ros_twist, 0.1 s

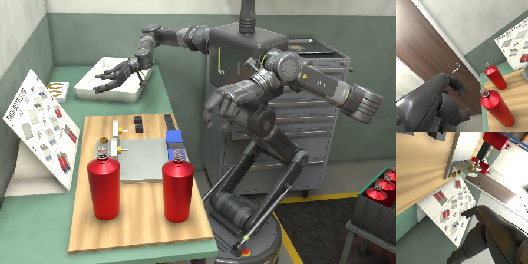R 501 -314 191, 86 -48 -19, 47 88 -10, 96, tips 15 -12 123, 24 104 125, 6 106 125, -10 40 66, -22 39 59. L 511 396 311, 42 -8 -91, -89 15 -42, 40, tips 15 -19 124, 24 -75 126, 7 -74 125, -10 -40 66, -21 -39 59. Base. Camera 1140 1066 762, -57 -68 -46, -78 63 5

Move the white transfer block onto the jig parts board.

right_twist: {linear: {x: 0.004, y: -0.183, z: -0.003}, angular: {x: 0.53, y: 0.15, z: -0.59}}
right_gripper: {position: 0.096}
right_thumb: {thumb_x: 0.000, thumb_y: 0.000, thumb_z: 0.000}
right_index: {index_x: 0.000, index_y: 0.000, index_z: 0.000}
right_middle: {middle_x: 0.000, middle_y: 0.000, middle_z: 0.000}
right_ring: {ring_x: 0.000, ring_y: 0.000, ring_z: 0.000}
right_little: {little_x: 0.000, little_y: 0.000, little_z: 0.000}
left_twist: {linear: {x: 0.000, y: 0.000, z: 0.000}, angular: {x: 0.00, y: 0.00, z: 0.00}}
left_gripper: {position: 0.040}
left_thumb: {thumb_x: 0.000, thumb_y: 0.000, thumb_z: 0.000}
left_index: {index_x: 0.000, index_y: 0.000, index_z: 0.000}
left_middle: {middle_x: 0.000, middle_y: 0.000, middle_z: 0.000}
left_ring: {ring_x: 0.000, ring_y: 0.000, ring_z: 0.000}
left_little: {little_x: 0.000, little_y: 0.000, little_z: 0.000}
cmd_vel: {linear: {x: 0.000, y: 0.000}, angular: {z: 0.00}}
